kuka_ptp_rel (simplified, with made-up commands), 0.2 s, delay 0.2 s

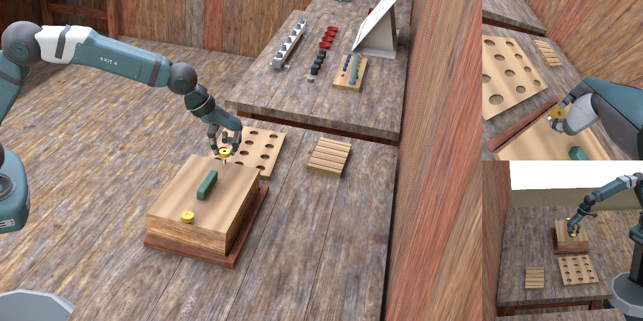R joints 19 21 87 35 0, 650 -191 123, 0 0 -100, 94 -33 0, 14, tips 16 26 124, 15 65 125, 6 44 63. Torso joints 469. Base. Camera 197 -1298 858, 35 77 -54, 92 -38 6

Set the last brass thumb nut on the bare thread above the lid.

PTP_REL {A1 0.00, A2 0.20, A3 0.48, A4 -0.68, A5 0.00}
GRIP(0.0)
